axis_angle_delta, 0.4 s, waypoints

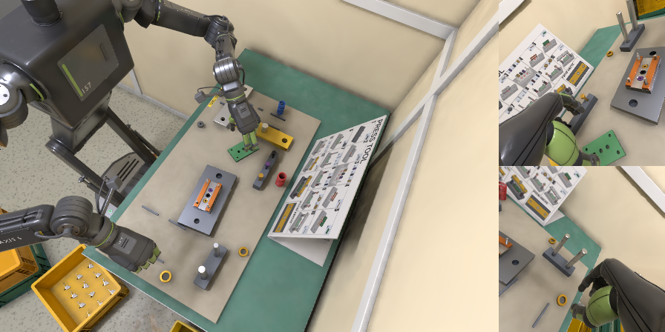R 461 -325 176, 0 0 -100, 100 9 0, 11, tips 15 28 125, 15 66 125, 6 43 74, -10 40 66, -22 39 59. L 495 117 131, 0 0 -100, -89 46 0, 76, tips 15 -2 124, 23 -90 125, 6 -95 125, -10 -40 66, -21 -39 60. Base. Camera 719 -380 972, -16 44 -88, 89 46 7

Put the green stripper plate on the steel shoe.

right position: 0.0 0.0 0.0; gripper: 1.1; thumb: 0.0 0.0 0.0; index: 0.0 0.0 0.0; middle: 0.0 0.0 -0.1; ring: 0.0 0.0 0.0; little: 0.0 0.0 0.0
left position: -0.3 3.2 -6.6; rotation: 0.00 0.14 -0.99 0.5; gripper: 7.0; thumb: 0.0 -0.3 0.0; index: 0.0 0.1 0.0; middle: 0.0 0.6 0.0; ring: 0.0 0.0 0.0; little: 0.0 0.0 0.0
base: 0.0 0.0 0.0
